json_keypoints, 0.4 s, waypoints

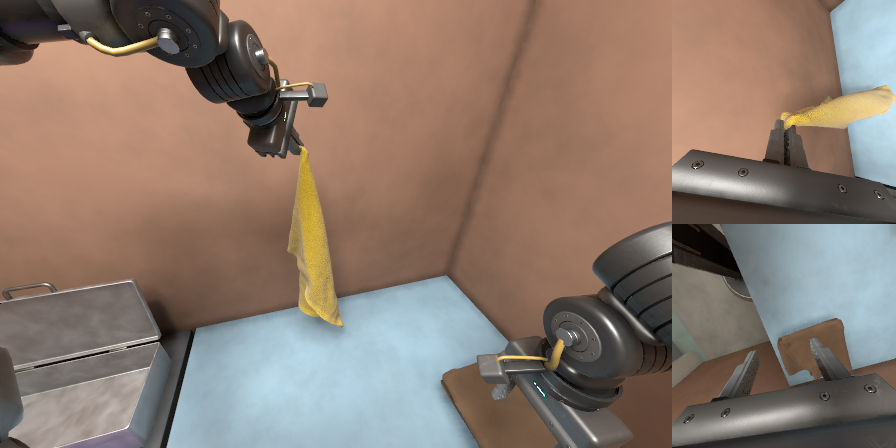R 351 -181 1227, 0 0 -100, 90 44 0, 71. L 585 247 1523, 77 1 -64, -64 -1 -77, 3. Base. Head 17 32. Camera 137 26 1646, 81 25 -52, 30 -96 0
{"right": {"points": [351.0, -181.3, 1347.1, 310.2, -201.4, 1227.2, 391.6, -161.6, 1227.0]}, "left": {"points": [492.5, 246.2, 1599.1, 577.6, 247.2, 1513.7, 592.5, 247.4, 1531.8]}, "base": [0.0, 0.0, 0.000], "head": [0.300, 0.551]}

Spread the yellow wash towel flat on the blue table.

{"right": {"points": [350.2, -180.1, 1348.0, 310.0, -199.7, 1227.9, 391.6, -160.4, 1228.2]}, "left": {"points": [491.5, 248.0, 1599.0, 575.7, 248.6, 1512.6, 592.2, 248.7, 1532.5]}, "base": [0.0, 0.0, 0.240]}
